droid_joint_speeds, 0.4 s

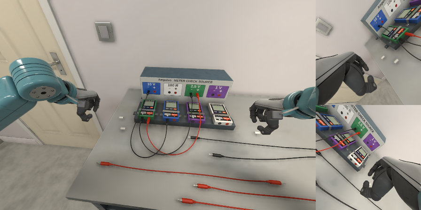R joints 104 68 -79 126 64 -84 57, 506 -295 113, -1 -9 -100, 100 -2 0, 9, tips 17 29 107, 18 64 108, 6 44 74. L joints 70 58 -40 127 54 -100 48, 506 287 112, 0 9 -100, -100 0 0, 10, tips 18 -29 106, 18 -65 108, 6 -43 74. Torso joints 215. Base. Head 6 38. Camera 195 9 421, 79 8 -61, 10 -100 0

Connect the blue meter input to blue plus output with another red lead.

[0.00, -0.02, 0.00, -0.02, 0.00, -0.01, 0.00, 0.90, 0.000, 0.000, 0.000, 0.000, 0.000, 0.000, 0.000, 0.000, 0.000, 0.00, 0.00, 0.00, -0.02, 0.00, 0.01, -0.01, 0.90, 0.000, 0.000, 0.000, 0.000, 0.000, 0.000, 0.000, 0.000, 0.000, 0.000, -0.242, -0.100, 0.002, 0.00, 0.00]
